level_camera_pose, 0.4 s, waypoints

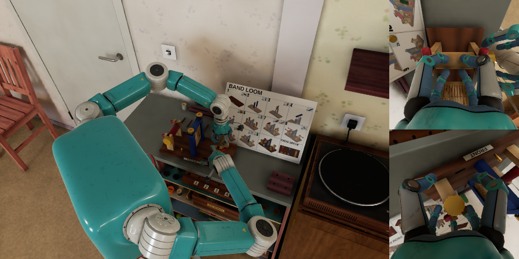R 7 1033 803, -16 70 70, -17 -72 68, 82, tips 0 -48 123, 49 0 123, 0 47 123, -47 0 123. L 46 998 887, 1 100 1, 40 1 -92, 31, tips 0 23 123, 21 0 123, 0 -22 123, -22 0 123. Base. Camera 1125, -6 72 69, 100 8 0
R502758451484570570483428568082t500500500i500500500m500500500r500500500 L512749472501600501540501408031t500500500i500500500m500500500r500500500 B500500500

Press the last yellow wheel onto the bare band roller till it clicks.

R499758445484570570483428568084m500501500r499500500 L513742475501600501552500415049t500508500i507500500m500490500r492500499
